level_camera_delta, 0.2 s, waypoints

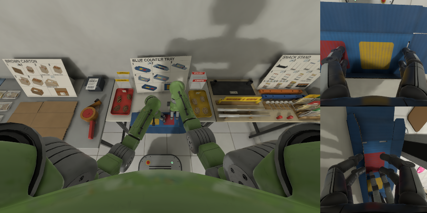R 98 768 339, 0 97 -25, -1 -25 -97, 38, tips 18 -31 146, 18 22 144, -18 22 144, -18 -29 145. L -42 811 322, 0 100 1, -100 0 1, 126, tips 18 74 146, 18 -75 146, -18 -75 146, -18 75 146. Base. Head 0 62. Camera 824, 0 88 47, 100 0 0

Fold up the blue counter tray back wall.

R510500550510500500533t500488501i500522503m500522503r500478501 L500505530499499499488t500493502i500505503m500504502r500491503 B500500500
